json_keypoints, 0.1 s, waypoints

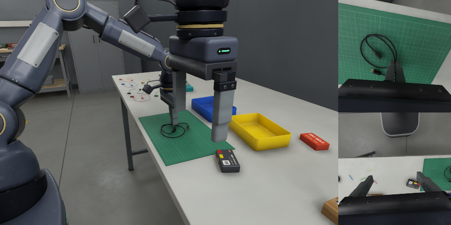R 424 -100 210, 0 0 -100, 0 100 0, 110. L 552 268 21, 8 0 -100, -1 100 0, 2. Camera 264 -363 346, 36 85 -39, 92 -40 -2
{"right": {"points": [424.4, -99.6, 330.3, 424.1, -164.7, 210.4, 424.2, -34.7, 210.2]}, "left": {"points": [543.0, 268.1, 140.7, 552.2, 278.8, 21.0, 552.5, 256.8, 21.1]}}

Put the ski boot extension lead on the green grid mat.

{"right": {"points": [424.5, -99.5, 330.2, 424.4, -164.6, 210.3, 424.5, -34.6, 210.2]}, "left": {"points": [543.7, 267.7, 140.7, 552.9, 277.4, 21.0, 553.2, 257.4, 21.1]}}
